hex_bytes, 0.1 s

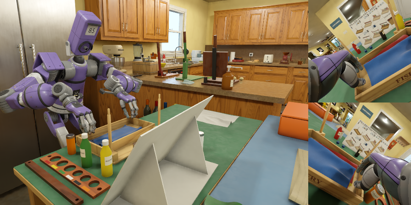R -284 351 824, 22 96 -17, 76 -28 -59, 26, tips 15 27 124, 23 67 125, 6 68 125, -10 40 66. L -124 350 1031, 22 96 -17, -76 28 59, 27, tips 15 -26 125, 23 -67 125, 6 -68 125, -10 -41 66. Base. Camera 424, 0 26 97, 100 -1 0

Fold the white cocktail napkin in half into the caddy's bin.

80F7E9795837813806B9D8008008008008008008008008008008008007F880F79D7CB7FD802B97800800800800800800800800800800800800800800800
